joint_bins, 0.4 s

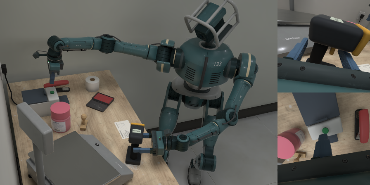R joints 128 76 -114 44 -98 98 -154, 369 -733 933, 7 -13 -99, -88 -48 0, 0. L joints 63 -12 -59 40 130 -32 95, 597 -252 857, 24 -97 -4, -97 -24 1, 76. Torso joints 235. Camera 1659 -121 1890, -81 -11 -58, -20 98 9

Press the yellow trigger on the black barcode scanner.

128 128 128 128 128 128 128 2 129 123 131 120 129 126 124 176 128
